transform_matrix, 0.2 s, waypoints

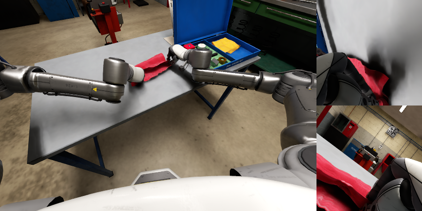R 742 -158 852, 47 24 -85, 76 38 53, 0, tips 17 42 135, 18 55 136, 7 48 67, -11 47 60. L 627 66 856, 75 38 -54, -19 91 38, 0, tips 17 -44 135, 18 -58 136, 7 -48 68, -11 -46 60. Base. Head -8 54. Camera 128 -10 1270, 58 -8 -81, -14 -99 0
right matrix: -0.449 0.759 0.472 0.742 0.894 0.381 0.238 -0.158 0.001 0.528 -0.849 0.852; gripper: 0.000; thumb: 0.017 0.042 0.135; index: 0.018 0.055 0.136; middle: 0.007 0.048 0.067; ring: -0.011 0.047 0.060
left matrix: -0.633 -0.185 0.751 0.627 0.186 0.906 0.380 0.066 -0.751 0.381 -0.539 0.856; gripper: 0.000; thumb: 0.017 -0.044 0.135; index: 0.018 -0.058 0.136; middle: 0.007 -0.048 0.068; ring: -0.011 -0.046 0.060
base: 0.000 0.000 0.000
head: -0.136 0.941

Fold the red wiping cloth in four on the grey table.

right matrix: -0.449 0.759 0.472 0.738 0.894 0.380 0.239 -0.160 0.002 0.529 -0.849 0.852; thumb: 0.022 0.081 0.115; index: 0.026 0.018 0.114; middle: 0.007 0.048 0.068; ring: -0.011 0.046 0.060
left matrix: -0.591 -0.169 0.789 0.621 0.284 0.872 0.399 0.064 -0.755 0.460 -0.467 0.857; thumb: 0.022 -0.083 0.115; index: 0.026 -0.019 0.114
head: -0.138 0.939
